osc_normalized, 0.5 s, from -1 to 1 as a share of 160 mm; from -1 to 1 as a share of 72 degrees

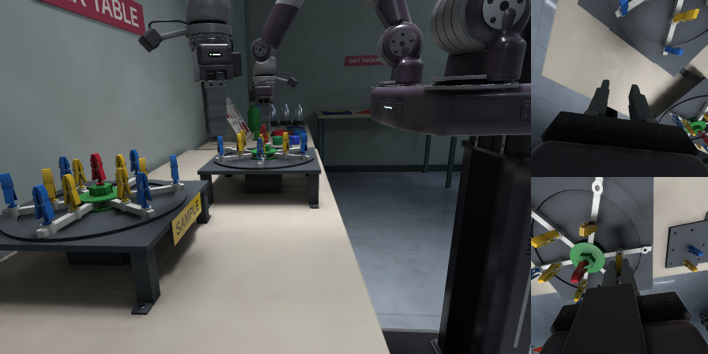R 432 -246 178, 0 0 -100, -1 -100 0, 11. L 473 233 234, -1 0 -100, 37 -93 0, 36. Base. Camera 347 750 291, 9 -96 -27, -100 -8 -3

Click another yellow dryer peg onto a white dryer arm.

[-0.011, -0.005, -0.037, 0.000, 0.000, -0.014, 1.00, 0.000, 0.000, 0.000, 0.000, 0.000, 0.000, 0.23, 0.000, 0.000, 0.000]
